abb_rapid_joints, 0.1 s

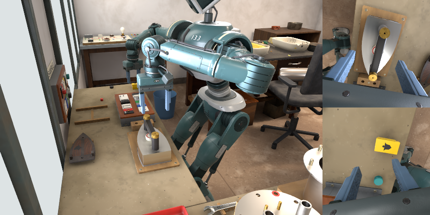R joints 62 87 -71 134 -99 84 122, 305 -332 71, 2 -1 -100, -96 -27 -2, 57. L joints 100 66 -87 114 99 -100 -48, 400 297 195, 0 0 -100, 99 -11 0, 75. Torso joints 348. Base. Camera 649 979 560, -33 -83 -45, -93 37 0
T_ROB_R: MoveAbsJ [62.0,86.8,-71.3,134.1,-98.6,83.9,121.8], vmax, fine, tool0;
T_ROB_R: g_MoveTo 56.5;
T_ROB_L: MoveAbsJ [100.1,66.4,-86.5,114.3,98.8,-99.9,-47.7], vmax, fine, tool0;
T_ROB_L: g_MoveTo 74.7;
Set_torso [347.5];
Set_base [0.0,0.0,0.0];

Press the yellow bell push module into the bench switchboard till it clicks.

T_ROB_R: MoveAbsJ [60.5,92.6,-71.5,134.7,-97.9,81.1,132.4], vmax, fine, tool0;
Set_base [0.1,-0.1,0.0];
